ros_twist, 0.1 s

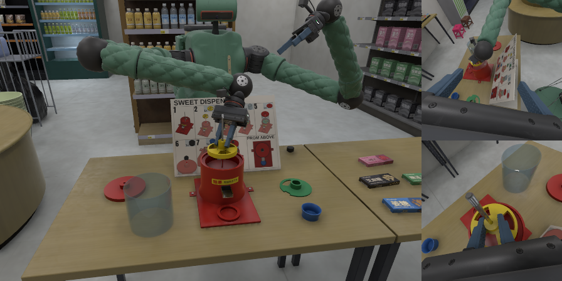R 791 -229 190, 50 -48 -73, -69 -72 0, 24. L 632 79 457, 9 -81 -57, -93 14 -34, 110. Camera 1517 -506 556, -86 28 -42, 31 95 -1

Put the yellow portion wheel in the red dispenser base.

right_twist: {linear: {x: -0.001, y: 0.000, z: -0.127}, angular: {x: 0.00, y: 0.00, z: 0.00}}
right_gripper: {position: 0.014}
left_twist: {linear: {x: 0.000, y: 0.000, z: 0.000}, angular: {x: 0.00, y: 0.00, z: 0.00}}
left_gripper: {position: 0.110}
